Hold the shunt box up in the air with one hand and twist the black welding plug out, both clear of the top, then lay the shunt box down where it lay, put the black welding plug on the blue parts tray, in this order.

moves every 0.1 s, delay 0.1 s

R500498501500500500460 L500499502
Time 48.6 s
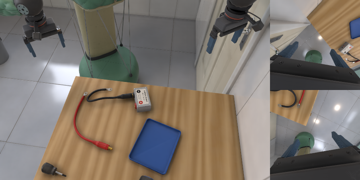C554 R409662418500600500411500454110e289625454 L579647406500600500411500453110e613607528

R502498501500500499460 L498500501500499500500
R504498500501500499460 L494502500500497500500
R508498498502501497460 L487506497500494501500
R512498496503501495470 L479511495500490501500
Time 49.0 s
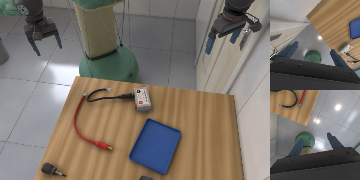C554 R410662418501600501411502454069e289625454 L577648406500600500413500451110e613607527

R516498494504502492500 L470517493500486501500
R520498493504502491500 L464520492500483501500e486509477
R521497492504502490500 L461521491500482501500e484509475
R522497493505502490500 L462521491500482501500e483509475
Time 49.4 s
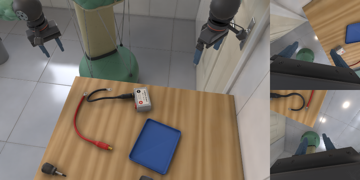C554 R417662414513599507411514456050e291625452 L563656402499600501426499433110e610610522

R522497493505502490500 L461522491500481501500
R522497492505502490500 L461522490500481501500
R522496491505502490500 L460522490500482502500
R522497492505502490500 L460522490500482502500
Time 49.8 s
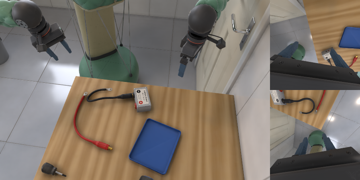C554 R426661410527595514413531461050e294626449 L547666398497600501447499415110e604613513

R522496492505502490500 L461522490500481501500e478513474
R522496492505502490500 L461522490500481501500e476511473
R521496492505502490500 L461520491500482501500e475513473
R521496492505502490500 L461521491500482501500e476516476
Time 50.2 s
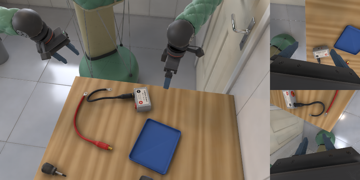C554 R435661406541589520418546466050e297627445 L529676393496600500473499404110e596618504

R522496492505502490500 L461521491500482501500e474515475
R522496492505502490500 L461521490500482502500e472515474
R520496493504502491500 L464520491500483502500
R517496493504502492500 L469517492500485501500
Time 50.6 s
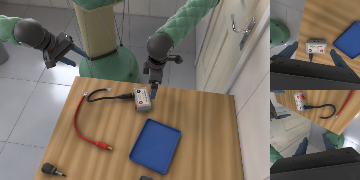C554 R444660402554580526425560473050e301629442 L513686388494600500499500400110e587622495

R513498496503502494500 L477513495500489500500
R509498498502501496500 L484507497500493500500
R505497500 L493502500
R502497501500500499500 L497500501499499501500
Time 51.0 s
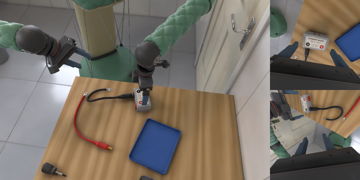C554 R449659399560575528429566477050e303631440 L503691385494600500514500401110e580626490

hold
hold
hold
hold
hold
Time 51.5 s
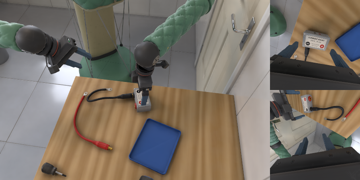C554 R449659399561574528429567477050e303631440 L503691385493600499514500401110e580626490

R501497503 L501497503
hold
hold
hold
hold
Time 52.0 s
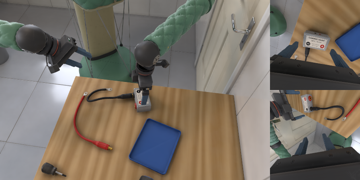C554 R449659400561574528429567477050e303631440 L503691386493600499514500401110e581626490

L500501501
L499505501
L499511501
L499516500501499499500e489510492
Re504500497 L499520500e490513493
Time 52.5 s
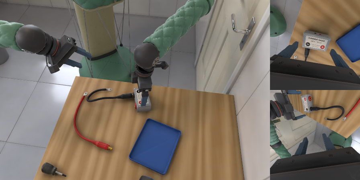C554 R449659400561574528429567477050e303631440 L503694386493600499514500401110e580628490

L498522501500500500500e491516494
L499522502e493517496
L499520502e492515495
L499514501
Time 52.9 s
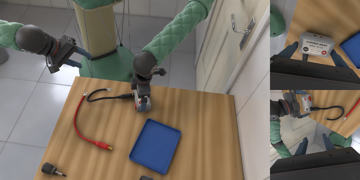C554 R449659400561574528429567477050e303630440 L502704385493600500515501401110e579632489

L500507501
L500502501
hold
L500498501499500500460
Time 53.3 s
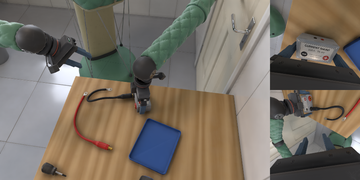C554 R449659400561574528429567477050e303630440 L502708385493600500515501401110e578635489

L500498501500500500460
L501498501500500500460
L500498501500500500460
L501498502500500500490
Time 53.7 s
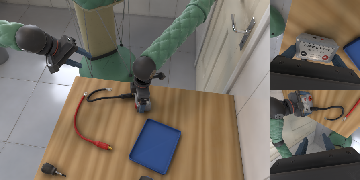C554 R449659400561574528429567477050e303630440 L502708385493600499515500401100e578635489

L500498502500500500490
L500498501500500500490
L500498501
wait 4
R504498500501501498500 L500493502
R508497498502501497500 L500486502
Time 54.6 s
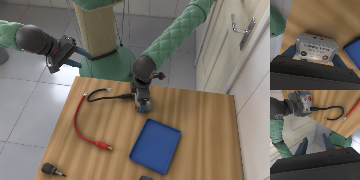C554 R449659400561574528429567477050e303630440 L502708385493600500515501401100e578635489

R514496495503501494500 L501474501
R519495492504502491500 L501464501
R525496490506502488500 L503457500498502501500e500483500
R528495488507503487500 L506455499497505503500e502485501
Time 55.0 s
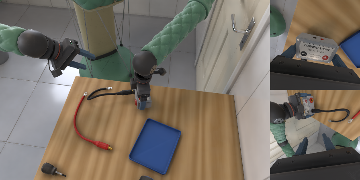C554 R455658397568568530435573481050e305632438 L502700385494600499515500401100e579631489

R529494487507503486500 L512459497496508504500e506489505
R530494486507503486500 L515465497494511506500
R529495486507503486500 L519468495493513507500
R529493486507503486500 L520470494492515508500
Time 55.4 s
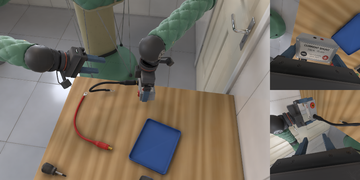C554 R467657391580549533450586492050e312638433 L506683384488599494503494400100e584624493

R529494486508504485500e522522488 L521470494492516508500
R528494487507504486500 L520472495492515508500
R529495490507503487500 L521471495491515508500
R532496494506502489500 L519473496492514508500
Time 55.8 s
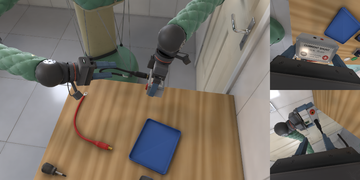C554 R479655384590528533469595504050e320646429 L515672381475596487482482403100e591625499

R535500501504502492500 L516478497494511506500e502506502
R538502507502501495500 L512482498495509505500e499504498
R536502510 L507488500497505503500
R531502512e528507488 L503493501499502502500
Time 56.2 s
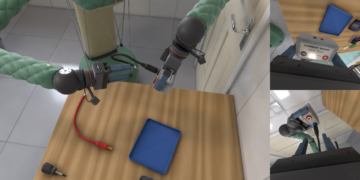C554 R494655383593515533481598511050e330654425 L522663378464592483468471410100e595626503

R523501510e521504491
R513500507
R506499504
hold
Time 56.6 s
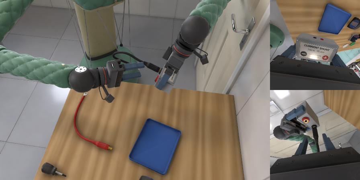C554 R504656387593514533481598511050e337655421 L522662378462591483466469411100e595627503

hold
R500498501
R501498501
R504499503
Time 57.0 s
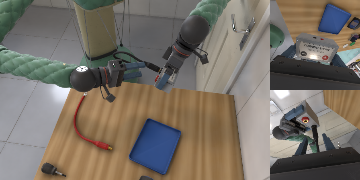C554 R504656387593514533481598511050e338655421 L522662378462591483467469411100e595627503

R508500505
R515501508 L501497502
R521501510499500500500
R524502510
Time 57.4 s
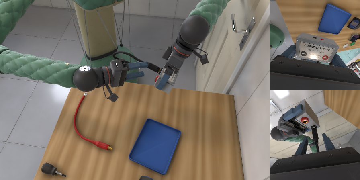C554 R508657388593514533481598511050e340656420 L522662378462591483467469411100e595627503

R523502509
R518501508e519503494
R511500506
R505499504
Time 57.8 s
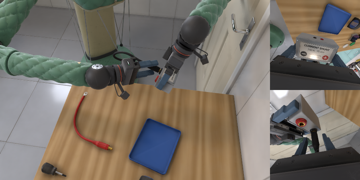C554 R517659391593515533481598510050e347656418 L522662378462591483467469411100e595627503

L500497501
R500498501
R500498501500500500460
R500498501500500500460 L501497502
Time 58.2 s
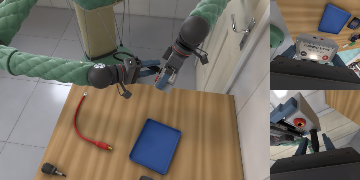C554 R518659392593515533481598510050e348656417 L522662378462591483467469411100e595627503

R500498502500500500460
R500498502500501500460
hold
hold
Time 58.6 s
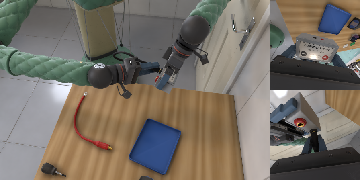C554 R518659392593515533481598510021e348656418 L522662378462591483466469411100e595627503

hold
hold
hold
hold
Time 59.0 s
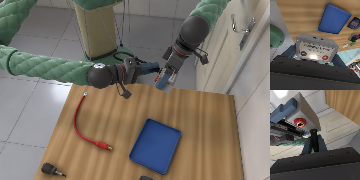C554 R518659392593515532481598510021e348656418 L522662378462591483466469411100e595627503

R500500502483496508500e512491494 L500498502506501498500
R500502502466492515500 L500500503511502496500
R499502501457489519500 L500501503515503494500
R499503501457489520500 L500502503515503493500
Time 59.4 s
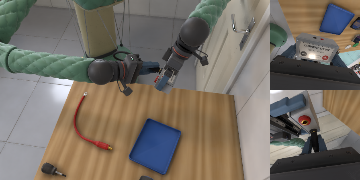C554 R518659392590531532471595488021e349650416 L522663378464593490464476410100e593625500

R499502500459489519500 L499501503513503493500
R498501500459489519500 L499500503512503493500
R498501499458489520500e523455494 L500500503513503493500
R498500499462489518500 L500500503512503493500e466494476
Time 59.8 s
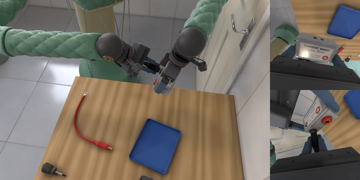C554 R517661391571569511454558433021e355628412 L522665379473596513458500409100e582621492

R499500500477493512500 L500499503507502496500
R500497501492497505500
L499498502500500499500
R501499501500499501500 L500497501
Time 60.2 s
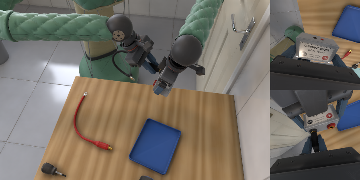C554 R517661391558581490454522414021e359615411 L522666380479595524456513411100e576619487

hold
R501499502 L500497502
R500498503
R496497504497499503500
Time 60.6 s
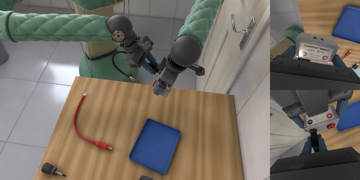C554 R517661390559580490454522414021e359615412 L522666380479595524456513411100e576619487

R493497505493498504500
R494497504489496506500
R496497503486495507500
R497497502484495508500
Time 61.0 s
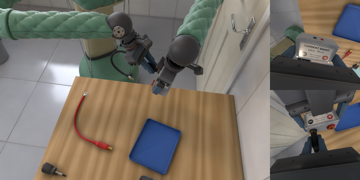C554 R515661391555581483456512411021e359613412 L521666380480595525456514411100e576619487

R497497502484495508500
R497497502484495509500
R497496503484495509500
R497497503484495508500
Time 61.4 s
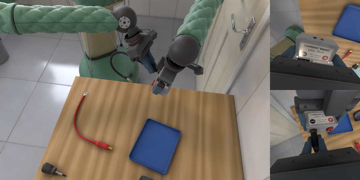C554 R515661390548581467461486409021e363608411 L521666380480595525457514411100e576619487

R497496503485495508500
R497496503485495508500
R497496503485495508500
R497497503491497505500
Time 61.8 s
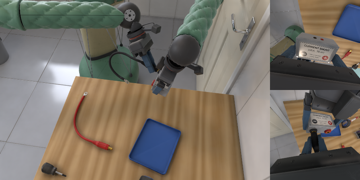C554 R515661389542576451469461413021e366605411 L521665380479595525457514411100e576619487

hold
hold
R498497504497499503500
R498497504494498504500
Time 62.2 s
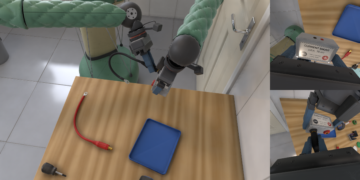C554 R515661389540574446473453416021e367603411 L521666380479595524457514411100e575619487

R498496504491497505500
R498496503489496506500
R499496502487496507500
R500497502487496507500
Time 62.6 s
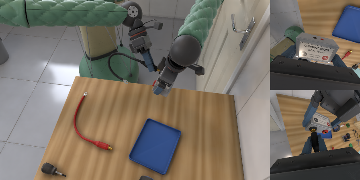C554 R514660389538569438478442422021e369602411 L522666380480595524456513411100e576619487

R500498502502501499500 L500497502500500500500
L500497502501500500500
hold
hold
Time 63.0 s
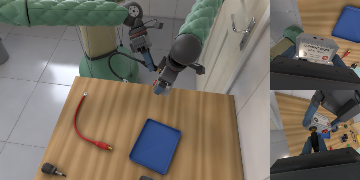C554 R514661389537568437479440423021e369602411 L522666380479595523457512411100e576619487

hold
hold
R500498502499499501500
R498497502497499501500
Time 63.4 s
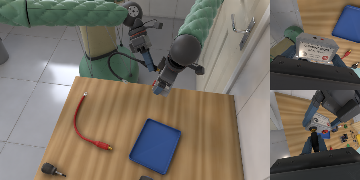C554 R514661389537568437479440423021e370601411 L522665380479595523456512411100e576619487

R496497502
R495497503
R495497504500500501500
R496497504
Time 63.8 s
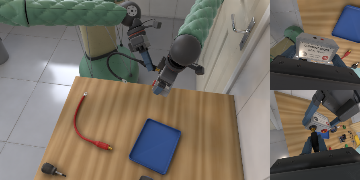C554 R512660389538566435480438424021e368601412 L522665380479595523456512411100e576619487

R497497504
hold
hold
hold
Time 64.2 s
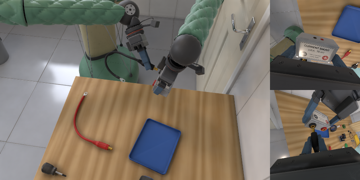C554 R511660390537567435481438424021e367601412 L522665380479595523456512411100e576619487

hold
R500497502
R496496504
R490496506 L500498502
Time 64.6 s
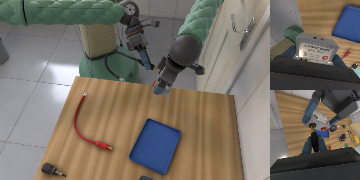C554 R511660390537567435480438424021e367601412 L522666380479595524456513411100e576619487

R479496506501501500500 L497501503499498499500
R471498505502502500500 L494505503498495498500
R464502498505505499500 L489511504497491497500
R460508490508507498500 L485517505497487496500
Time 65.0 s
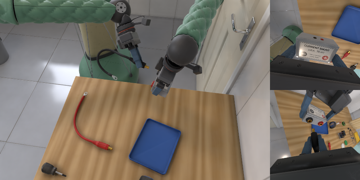C554 R501659392536568436478439423021e359601414 L520668380480596521461512409100e577620488

R460514480510509498500e466513508 L482521506496485495500
R461518473511510497500e471515508 L481523506495484495500
R461519470512511497500e472517508 L480524507495483495500
R461520470512512497500e473516508 L480524508495482495500
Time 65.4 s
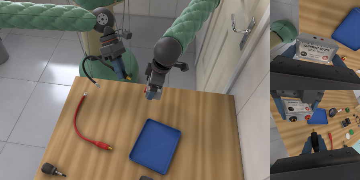C554 R483666382531576443465453419021e343606418 L512678382484598510484508402100e580623490

R462519471512512497500 L481523507495483495500
R463518472512511497500 L483525507496485495500e494509496
R468515476510509498500 L486528506497488496500e491511493
R475511481507507498500 L489531504498491497500e491516494
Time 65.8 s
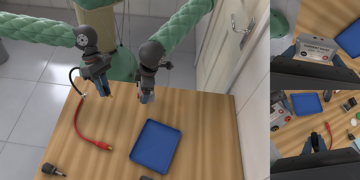C554 R467675370526584452450469419021e331612422 L504690385490599501508502400100e580625490

R485506489504505499500 L495532503498495498500e491522493
R493502496502502500500e502503498 L499530502e493521494
L501523502e493518496
L501515501e492514495
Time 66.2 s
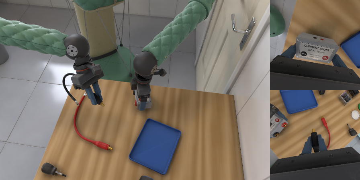C554 R461678365525586455445475420021e327615424 L502704385492600499514500401100e579631489

R500499502 L500510502e493512496
L500504501500500500510e492508494
L500500501
R500498501
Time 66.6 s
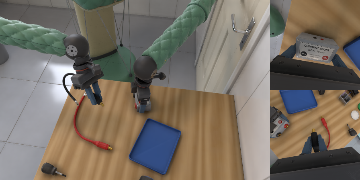C554 R461678365525586455445475420021e327614424 L502708385492600499514500401101e579634489

hold
hold
hold
hold
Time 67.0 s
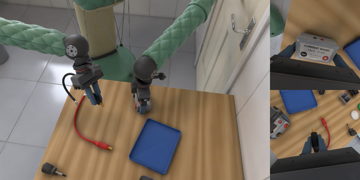C554 R461678365525586455445475420021e327615424 L502709385492600499514500401110e579634489

hold
hold
hold
hold
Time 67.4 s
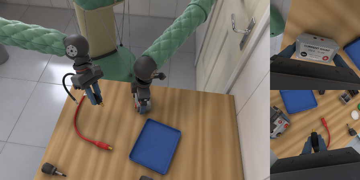C554 R461678365525586455445475420021e327615424 L502709385492600499514500401110e579634489

L500494502
L501489502
L502480501
R502498501501501500500 L503472502
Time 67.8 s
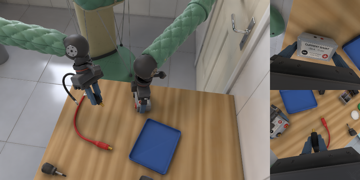C554 R461678365525586455445475420021e327615424 L502706385492600499514500401110e579633489

R507499498 L507465502e500486500
R515500494501501500500 L512461502e502482502
R526502488502502500500 L521460504
R536503482503503499500 L529462505
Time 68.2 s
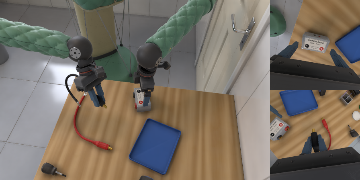C554 R466679363525587456444476421021e330614423 L506691386492600498514500401110e581625491

R544504478504503499500e552502478 L537462506
R547506476504504499500e556501479 L541462506
R547505476503504499500 L543463507
R547505475504504499500 L542464507
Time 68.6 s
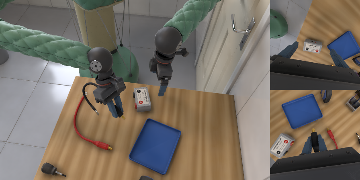C554 R484682352524589461439482423021e349614415 L522676387492600498514500401110e589618498

R547505475504504498500 L541462507
R546505475503504498500 L541464506e509488511
R546505476503504499500 L537469506e507490509
R545507477504504499500 L531472505500499500500e504492506
